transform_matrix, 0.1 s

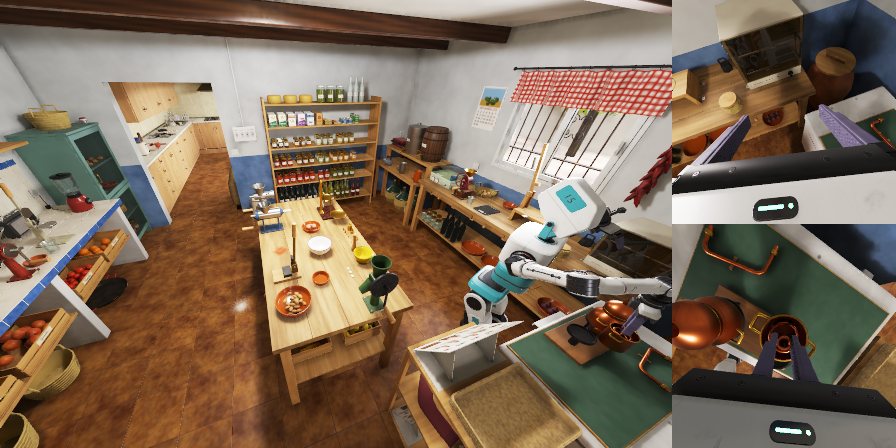R 484 -160 260, 10 1 -99, 11 -99 0, 24. L 268 293 428, 35 61 -71, 87 -50 0, 128. Base. Camera 174 -1532 1172, -67 50 -55, 59 81 1
right matrix: 0.989 0.109 0.103 0.484 0.109 -0.994 0.007 -0.160 0.103 0.004 -0.995 0.260; gripper: 0.024
left matrix: 0.356 0.865 0.353 0.268 0.611 -0.501 0.613 0.293 0.707 -0.002 -0.707 0.428; gripper: 0.128
base: 0.000 0.000 0.000

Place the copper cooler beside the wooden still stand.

right matrix: 0.990 0.108 0.094 0.432 0.108 -0.994 0.009 -0.162 0.094 0.001 -0.996 0.263; gripper: 0.000
left matrix: 0.355 0.865 0.355 0.267 0.611 -0.502 0.613 0.293 0.708 -0.001 -0.706 0.429
